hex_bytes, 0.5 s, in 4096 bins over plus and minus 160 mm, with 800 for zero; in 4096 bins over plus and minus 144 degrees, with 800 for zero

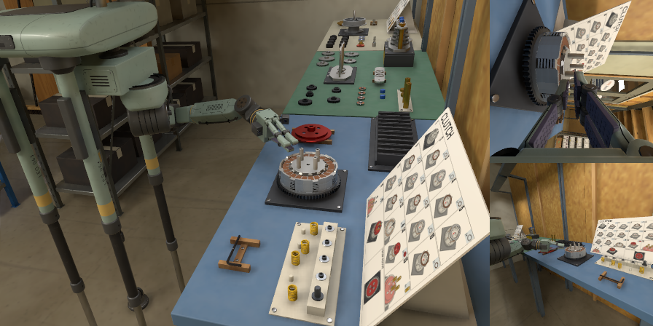R 84 507 1002, 46 14 -88, 7 -99 -13, 8. Base. Camera 605, -4 49 87, 100 8 0

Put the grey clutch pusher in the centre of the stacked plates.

6FEA378AF85C801803ECC800800800
